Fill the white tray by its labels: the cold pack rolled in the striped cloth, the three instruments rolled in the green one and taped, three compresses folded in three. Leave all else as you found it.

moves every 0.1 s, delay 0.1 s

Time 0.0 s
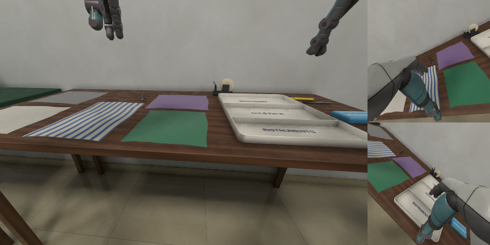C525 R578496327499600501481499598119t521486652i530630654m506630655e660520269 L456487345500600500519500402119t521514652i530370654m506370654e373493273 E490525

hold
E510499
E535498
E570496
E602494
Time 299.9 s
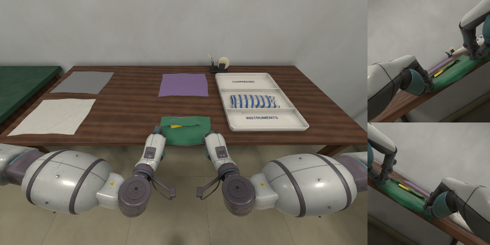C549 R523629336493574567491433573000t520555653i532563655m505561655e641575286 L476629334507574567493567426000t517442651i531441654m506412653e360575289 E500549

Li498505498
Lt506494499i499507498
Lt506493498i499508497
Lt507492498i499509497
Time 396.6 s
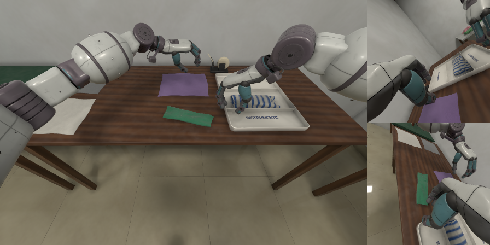C549 R545595355508599493424511564042t522527653i530590654m506590654e654540277 L506588419543587525415548479042t522473654i530411655m506411655e390565316 E500549

R509498485500496501500t500502500 L521497519509509493500e535516511
R509498485500497501500t500503500i500496500m500495500 L521496518508509493500t500499500i500501500m500501500e539514511
R508499486500497500500t500501500i500499500m500499500 L521499516507509493500e540513510
R506499487500497500500t500507499i500496499m500498499 L519499515507508493500e538508510
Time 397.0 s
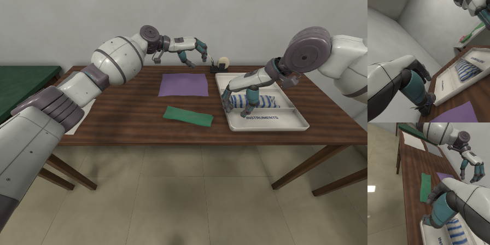C549 R549594348507600494420509560034t522531653i530585654m506585654e658540271 L516586428557578528420559498041t522473654i530411655m506411655e405572321 E500549

R505500490500497501500t500501500i500499500m500499500 L515501512506506495500
R504499492500498501500t500502500i500499500 L511500509504504496500
Rt501509498i500494499m500496499 L506500504502502498500
Rt500500501i500499501m500499501
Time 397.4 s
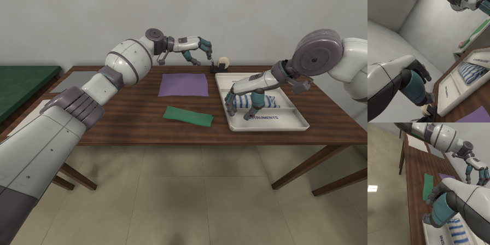C549 R551594344507600495418509557030t522533653i529584654m506584654e660540266 L522585432564572528424564509041t522473654i530412655m506411655e419574324 E500549

Rt500504500i500498500m500498500
Rt499495501i500503501m500502501
Rm500501500 B501500500
B508500500
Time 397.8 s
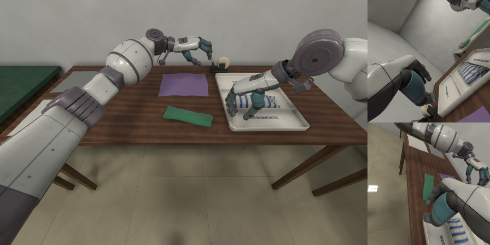C549 R551594344507600494418509557026t522536653i529582654m506582654e660540266 L523585433564571528424565510041t522473654i530412655m506411655e420575324 E500549

B520500500
B535500500
B549500501
B558500501
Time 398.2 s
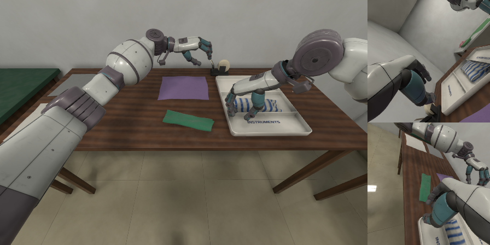C548 R551593344507600495418508557029t521533653i529583655m506583654e660540268 L522584433564571529424564510041t522473654i530412655m506411655e419575326 E500549

B563500501
B563500500
B560500500
B552500500
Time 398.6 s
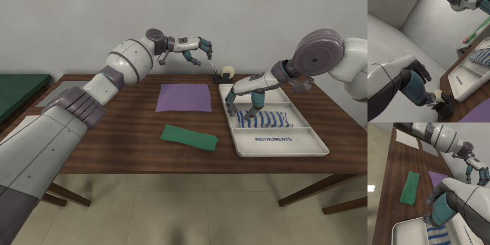C549 R551594344507600494418509557030t521533653i529583655m506583654e660540262 L523586433564571528424565510041t522473654i529412655m506411655e419575321 E500549

B541500501
L500498498 B527501501
R500498496 B512501500
hold
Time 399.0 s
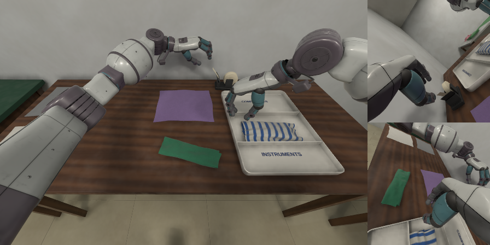C549 R551594344507600494418509557030t521533653i529583655m506583654e660540264 L523586432564571527424565509041t522473654i529412655m506411655e420574322 E500549

hold
hold
hold
hold
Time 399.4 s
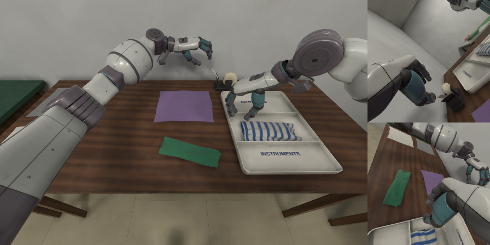C549 R551593344507600495418509557030t521533653i529583655m506583654e660540267 L523585433564571528424564510041t522473654i530412655m506411655e419575325 E500549

hold
hold
hold
hold
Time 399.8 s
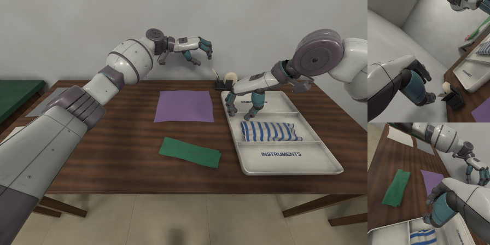C549 R551594344507600494418509557030t521533653i529583655m506583654e660540266 L523585433564571528424565510041t522473654i530412655m506411655e420574324 E500549

hold
L502503501
L506505502t500499500i500501500m500501500
L510509503
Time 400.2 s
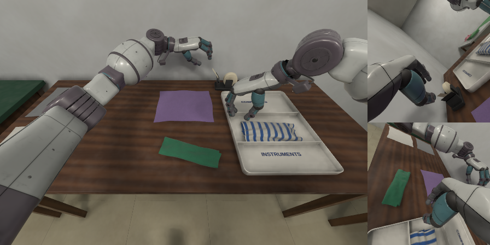C549 R551594344507600494418509557030t521533653i529583655m506583654e660540266 L523586433564571528424565510041t522473654i530412655m506411655e420575324 E500549

L513512505t500498500i500502500m500502500
L515516506
L516516506t500498500i500502500m500502500
L516516506500501500500t500497499i500503499m500502499
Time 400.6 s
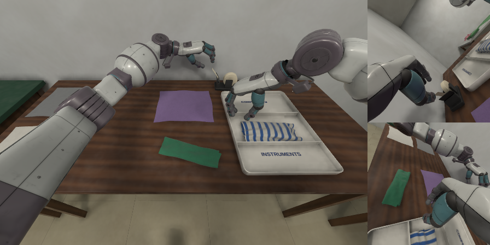C549 R551594344507600494418509557030t521533653i529583655m506583654e660540266 L528591435564571528424565510037t522471654i529414655m506413655e426576325 E500549

L515515506t500498500i500502500m500502500
L516516506t500497500i500502500m500501500
L516517506t500494499i500504499m500502499
L515516506t499498500i500501500m500502500
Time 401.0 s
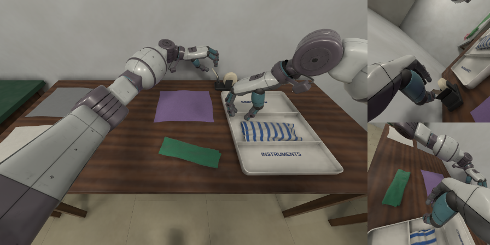C549 R551594344507600494418509557030t521533653i529583655m506583654e660540266 L535598437565571527425565511032t522468653i529417655m506415655e437576327 E500549

L513514506t500496499i500503499
L510511505t500501501i500499501m500500501
L507508503t500498500i500501500m500501500
L503504502t500502501i500499501
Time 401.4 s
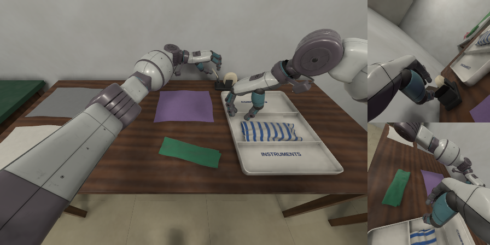C549 R551594344507600494418509557030t521533653i529583655m506583654e660540266 L540603440565571527425565511027t522465653i529418654m506417655e447574328 E500549

Lt500501500
L500500500
hold
Lt500498500i500503500m500502500
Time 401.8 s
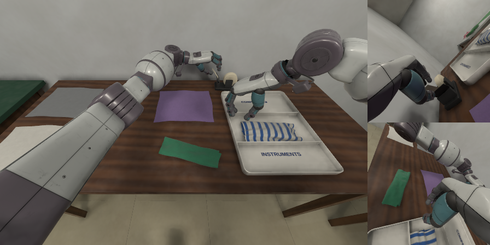C549 R551594344507600494418509557030t521533653i529583655m506583654e660540266 L540604440565571527424565511028t522466653i529418655m506418655e449574328 E500549

Lt500495500i500507500m500505500
L499500500m500505500
Lt500495500i500507500m500505500
Lt500496500i500507500m500505500
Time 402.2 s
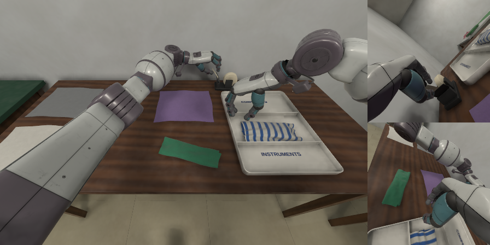C549 R551594344507600494418509557030t521533653i529583655m506583654e660540266 L540604440565571527424565510019t522462653i529423655m506422655e448574328 E500549

Lt500496500i500507500m500505500
L500501500t500496500i500507499m500505500
Lt499495500i500507499m500505500
Lt499495500m500505500
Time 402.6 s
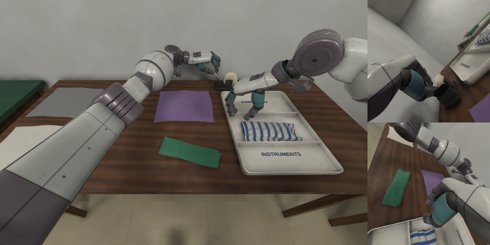C549 R551594344507600494418509557030t521533653i529583655m506583654e660540266 L540604440565571527424565510006t522457653i529432655m506428655e448574328 E500549

Lt500495500m500505500
Lt500495500i501504500m500505500
Lt500494500m500505500
Lt500494499i500504499m500506499
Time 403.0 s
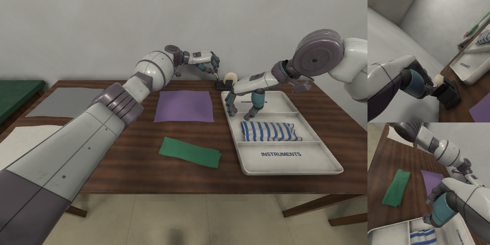C549 R551594344507600494418509557030t521533653i529583655m506583654e660540266 L540604440565571527424565510000t521453654i530435655m506434655e448574328 E500549

Lt500492499m500505500
Lt501486495i499510496m500503498
Lt503474490i499517493m500505496
Lt504465485i498523490m501508495
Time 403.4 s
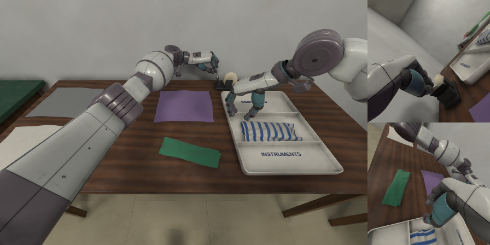C549 R551594344507600494418509557030t521533653i529583655m506583654e660540266 L540604440565571527424565510000t521453655i530437655m506440654e448574328 E500549

hold
hold
Lm500504498
Li497522490
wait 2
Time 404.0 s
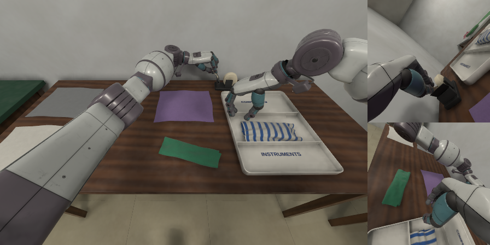C549 R551594344507600494418509557030t521533653i529583655m506583654e660540266 L540604440565571527424565510000t521451654i531437655m507443652e448574328 E500549

hold
hold
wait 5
L500498500500499502500
L502497500501499505500
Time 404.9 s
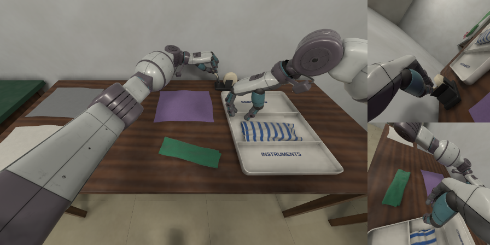C549 R551594344507600494418509557030t521533653i529583655m506583654e660540266 L540605440564572527424564510000t520451654i529436655m506443652e448574328 E500549

L503496500501500509500
L504494499501500511500e496483505
L505493499502500513500e495480505
L506493499502500515500
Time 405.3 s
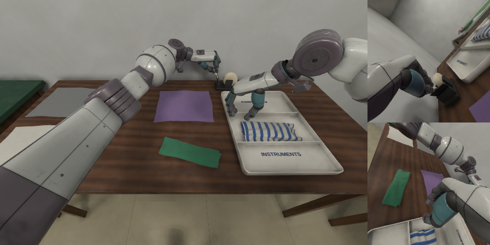C549 R551594344507600494418509557030t521533653i529583655m506583654e660540266 L541604440554579528416554511000t520451654i529436655m506443652e447571329 E500549

L508493499502500515500
L509492498502500515500
L510493498502500515500
L511493499502500515500
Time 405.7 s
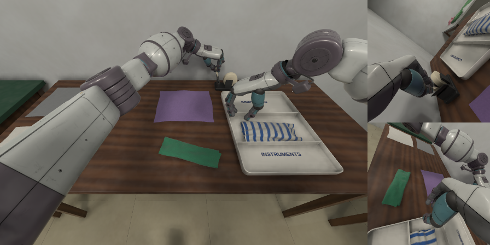C549 R551594344507600494418509557030t521533653i529583655m506583654e660540266 L544602439537588531407535512000t520451654i529436655m506443652e449562331 E500549

L512493499502500515500
L510492498502499514500
L508491498
L505490498501500503500
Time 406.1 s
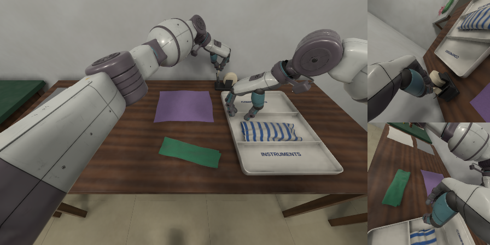C549 R551594344507600494418509557030t521533653i529583655m506583654e660540266 L547600439520592533402517512000t520451654i529436655m506442652e456553332 E500549

L503491498
L502490498
L501490499
L501489499
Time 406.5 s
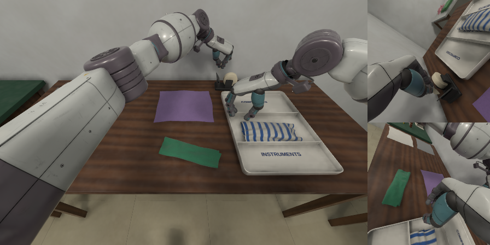C549 R551594344507600494418509557030t521533653i529583655m506583654e660540266 L549595438518593533402514512000t520450654i529436655m506442652e456550332 E500549

L500490498e496492502
L499490498
L497491498
L497491498
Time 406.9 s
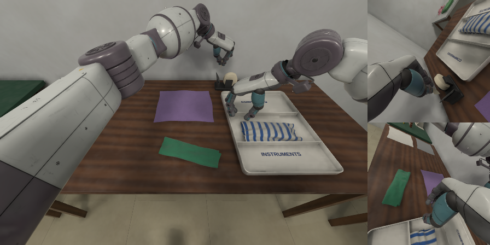C549 R551594344507600494418509557030t521533653i529583655m506583654e660540266 L549591438518593534402514512000t520450654i529436655m506442652e455547332 E500549

L498493499
L499495499
hold
L500499500
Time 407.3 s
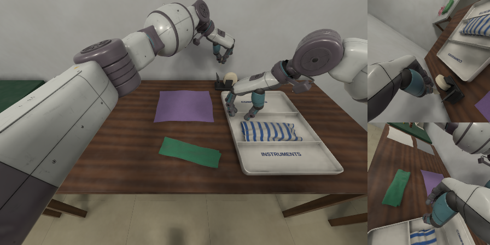C549 R551594344507600494418509557030t521533653i529583655m506583654e660540266 L548588437518592534402514513000t520450654i529436655m506442652e453546333 E500549

hold
hold
B495500500
B483500499
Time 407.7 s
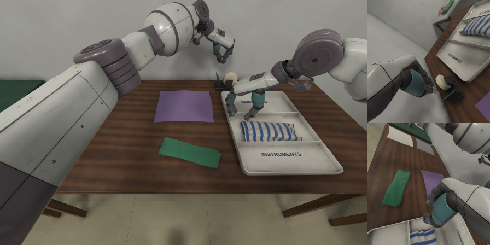C549 R551594344507600494418509557030t521533653i529583655m506583654e660540266 L548588437518593533402515513000t520450654i529436655m506442652e453546333 E500549

B467500499
B455500499
B452500499
B459500498
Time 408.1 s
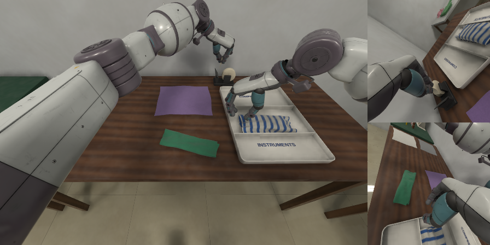C549 R551594344507600494418509557030t521533653i529583655m506583654e660540268 L548588437518593533402515513000t520450654i529436655m506442652e453546335 E500549

B475500499
hold
hold
hold
